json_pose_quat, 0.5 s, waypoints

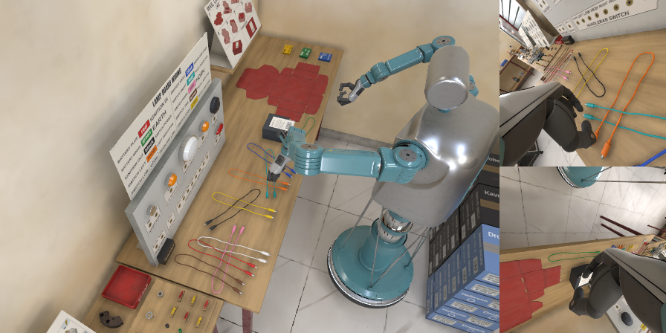R 537 -199 207, 92 7 -38, -32 69 -64, 13, tips 17 27 107, 18 67 108, 6 44 75. L 482 321 84, 1 -14 -99, 1 -99 14, 12, tips 17 -28 106, 18 -66 108, 6 -44 74. Base. Camera -82 1133 1329, 43 -48 -77, -74 -67 0
{"right": {"position": [0.537, -0.199, 0.207], "rotation": [0.522, -0.343, 0.758, -0.188], "gripper": 0.013, "thumb": [0.017, 0.027, 0.107], "index": [0.018, 0.067, 0.108], "middle": [0.006, 0.044, 0.075]}, "left": {"position": [0.482, 0.321, 0.084], "rotation": [0.071, 0.997, 0.007, 0.003], "gripper": 0.012, "thumb": [0.017, -0.028, 0.106], "index": [0.018, -0.066, 0.108], "middle": [0.006, -0.044, 0.074]}, "base": [0.000, 0.000, 0.000]}

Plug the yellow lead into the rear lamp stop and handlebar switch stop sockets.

{"right": {"rotation": [0.521, -0.337, 0.761, -0.190], "thumb": [0.017, 0.026, 0.106], "index": [0.017, 0.067, 0.107], "middle": [0.006, 0.044, 0.074]}, "left": {"position": [0.482, 0.321, 0.085], "rotation": [0.069, 0.998, 0.003, 0.005], "gripper": 0.013, "thumb": [0.018, -0.028, 0.106], "index": [0.017, -0.066, 0.108], "middle": [0.007, -0.043, 0.075]}, "base": [0.024, -0.014, 0.142]}
